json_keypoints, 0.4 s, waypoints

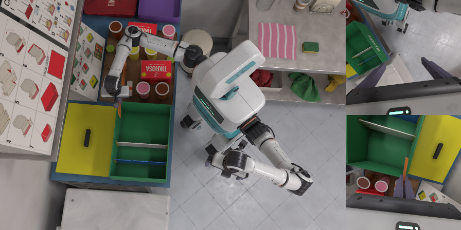R 453 -320 253, -1 -1 -100, 83 -56 0, 3. L 298 273 494, 0 0 -100, -50 87 0, 128. Base. Camera 594 260 1836, -19 -22 -96, -80 60 3
{"right": {"points": [454.0, -319.4, 372.8, 443.7, -313.8, 252.8, 463.0, -326.9, 252.8]}, "left": {"points": [298.1, 272.5, 614.3, 261.1, 336.7, 494.4, 335.3, 208.6, 494.3]}, "base": [0.0, 0.0, 0.000]}

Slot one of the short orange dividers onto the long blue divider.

{"right": {"points": [515.6, -186.6, 374.1, 506.5, -182.1, 254.1, 524.1, -192.3, 254.1]}, "left": {"points": [298.0, 272.9, 614.4, 261.0, 336.9, 494.4, 335.1, 208.8, 494.5]}}
